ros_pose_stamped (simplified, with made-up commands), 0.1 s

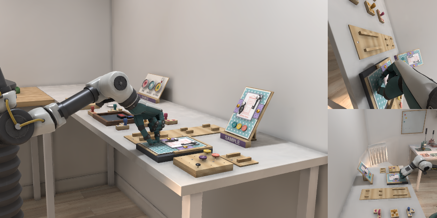R 493 -349 39, 10 -41 -91, 97 24 0, 9, tips 15 29 124, 15 64 125, 6 44 71, -10 41 63, -21 39 57. Base. Camera -246 -1261 379, 64 74 -20, 76 -65 1
pose: {position: {x: 0.4931, y: -0.3493, z: 0.0391}, orientation: {x: 0.601, y: 0.769, z: -0.133, w: 0.170}}
gripper: {position: 0.0095}
thumb: {thumb_x: 0.0148, thumb_y: 0.0291, thumb_z: 0.1244}
index: {index_x: 0.0153, index_y: 0.0635, index_z: 0.1254}
middle: {middle_x: 0.0063, middle_y: 0.0436, middle_z: 0.0708}
ring: {ring_x: -0.0099, ring_y: 0.0410, ring_z: 0.0628}
little: {little_x: -0.0213, little_y: 0.0392, little_z: 0.0571}
base: {forward: 0.0000, left: 0.0000, turn_left: 0.000}

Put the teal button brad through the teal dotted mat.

pose: {position: {x: 0.4931, y: -0.3493, z: 0.0392}, orientation: {x: 0.601, y: 0.769, z: -0.133, w: 0.170}}
gripper: {position: 0.0072}
thumb: {thumb_x: 0.0148, thumb_y: 0.0301, thumb_z: 0.1244}
index: {index_x: 0.0153, index_y: 0.0625, index_z: 0.1254}
middle: {middle_x: 0.0062, middle_y: 0.0435, middle_z: 0.0706}
ring: {ring_x: -0.0100, ring_y: 0.0412, ring_z: 0.0626}
little: {little_x: -0.0206, little_y: 0.0392, little_z: 0.0579}
base: {forward: -0.0001, left: 0.0000, turn_left: 0.000}
